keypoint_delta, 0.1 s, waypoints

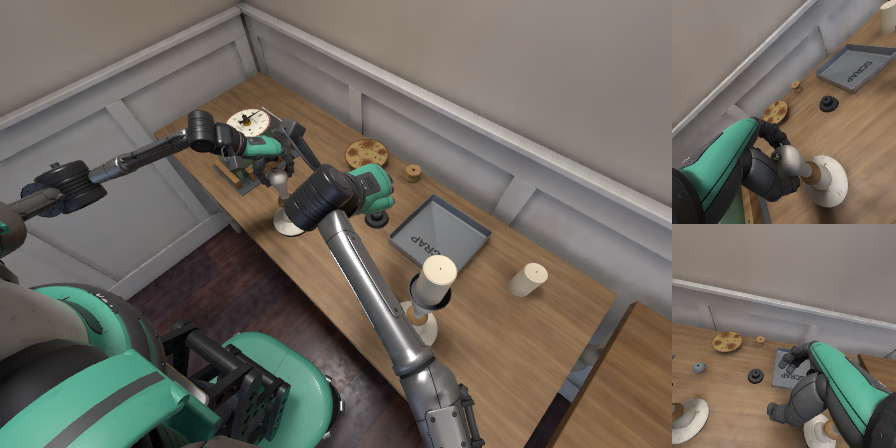R -2 452 346, -21 91 36, 86 1 50, 54, tips 15 12 124, 24 81 126, 6 81 125, -10 41 66, -22 39 59. L -196 586 521, 4 100 -2, -82 2 -57, 41, tips 15 -17 124, 24 -73 125, 6 -73 125, -10 -43 56, -22 -42 51. Base. Camera 794, -7 84 53, 100 8 0

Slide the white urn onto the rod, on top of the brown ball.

R500500501503501502496500497t500500500m500500501r500500499l500500500 L499506501514500507490501490t502471493i498515496m500515495r500500500l500500500 B500501500
